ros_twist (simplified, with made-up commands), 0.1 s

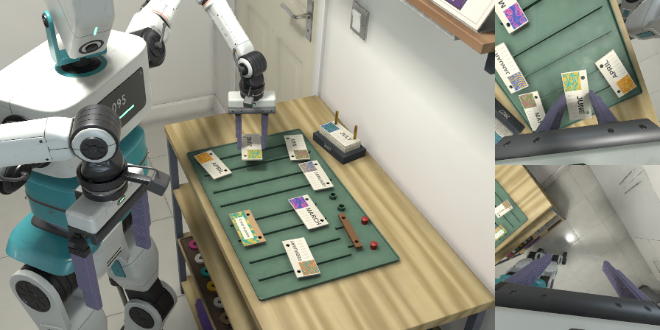R 372 -347 405, 0 0 -100, 0 -100 0, 128. L 231 479 61, 0 0 -100, -90 -45 0, 57. Base. Camera 837 -897 1149, -32 72 -61, 91 41 0

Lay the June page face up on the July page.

right_twist: {linear: {x: 0.000, y: 0.000, z: 0.000}, angular: {x: 0.00, y: 0.00, z: 0.00}}
right_gripper: {position: 0.128}
left_twist: {linear: {x: 0.136, y: 0.114, z: 0.063}, angular: {x: 0.00, y: 0.01, z: -1.70}}
left_gripper: {position: 0.052}
cmd_vel: {linear: {x: 0.000, y: 0.000}, angular: {z: 0.00}}
